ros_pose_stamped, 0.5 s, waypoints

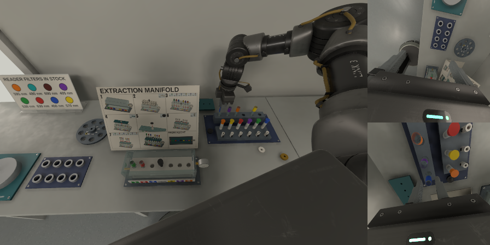R 517 -387 112, 0 0 -100, -94 34 0, 30. L 420 420 380, -1 0 -100, 92 -39 0, 110. Base. Head -21 52. Camera 120 -27 626, 57 -22 -79, -36 -93 0
right_pose: {position: {x: 0.5171, y: -0.3868, z: 0.1116}, orientation: {x: 0.576, y: -0.818, z: 0.001, w: 0.001}}
right_gripper: {position: 0.0305}
left_pose: {position: {x: 0.4201, y: 0.4199, z: 0.3801}, orientation: {x: 0.833, y: 0.553, z: -0.003, w: 0.000}}
left_gripper: {position: 0.1100}
base: {forward: 0.0000, left: 0.0000, turn_left: 0.000}
head: {pan: -0.370, tilt: 0.907}

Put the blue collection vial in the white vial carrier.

right_pose: {position: {x: 0.5169, y: -0.3867, z: 0.0946}, orientation: {x: 0.576, y: -0.818, z: -0.001, w: -0.002}}
left_pose: {position: {x: 0.4204, y: 0.4197, z: 0.3803}, orientation: {x: 0.833, y: 0.553, z: -0.003, w: 0.000}}
head: {pan: -0.369, tilt: 0.906}
